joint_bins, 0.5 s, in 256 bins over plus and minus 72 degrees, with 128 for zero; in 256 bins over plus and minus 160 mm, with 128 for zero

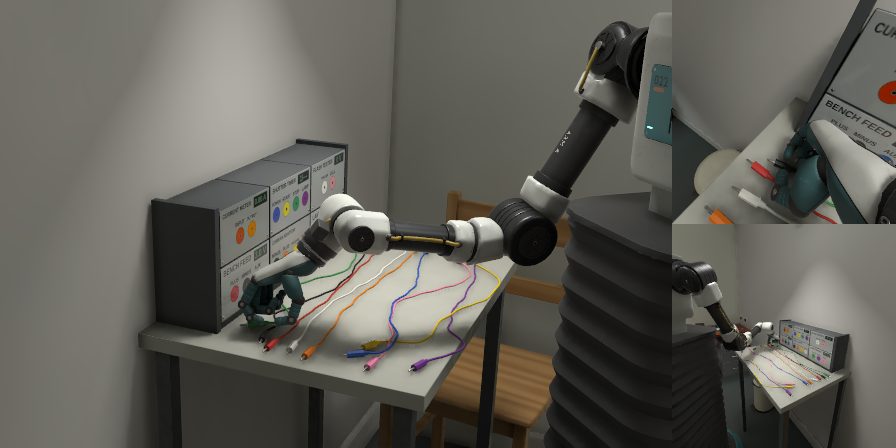R joints 21 7 79 4 -57 36, 590 -276 23, 19 30 -93, 87 -50 1, 8, tips 17 31 106, 18 63 108, 6 44 74, -10 40 66, -21 39 60. Torso joints 439. Base. Camera 923 994 621, -32 -90 -30, -95 33 2

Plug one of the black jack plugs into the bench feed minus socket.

130 129 116 130 138 127 20 128 128 128 128 128 128 128 128 128 128 128 128 128 128 128 128 128 128 128
